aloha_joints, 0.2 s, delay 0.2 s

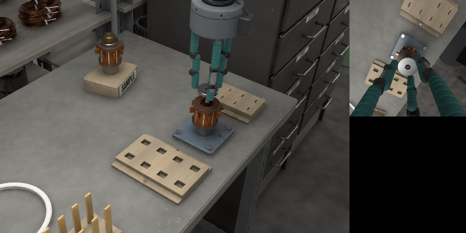R joints -9 -5 26 104 -16 59 -158, 564 108 140, 0 0 -100, -41 -91 0, 45. Torso joints 736. Camera 247 849 689, 37 -69 -62, -86 -50 4
[-0.155, -0.082, 0.449, 1.812, -0.276, 1.027, -2.755, 0.35, 0.736]

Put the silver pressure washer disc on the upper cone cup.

[-0.154, -0.082, 0.466, 1.815, -0.270, 1.013, -2.752, 0.28, 0.736]
